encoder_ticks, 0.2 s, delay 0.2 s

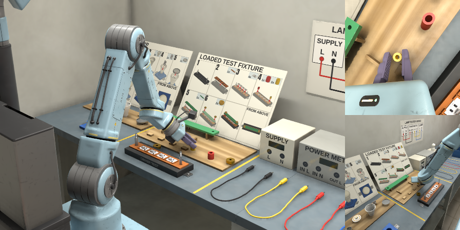R joints -19 26 2 128 -99 51 -50, 520 35 33, 50 -54 -68, -74 -68 0, 25. Torso joints 379. Camera -598 -945 736, 67 65 -37, 69 -72 -1
1832,2346,2074,3503,916,2632,1482,25,379

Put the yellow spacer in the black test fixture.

1830,2356,2074,3501,911,2632,1491,11,379
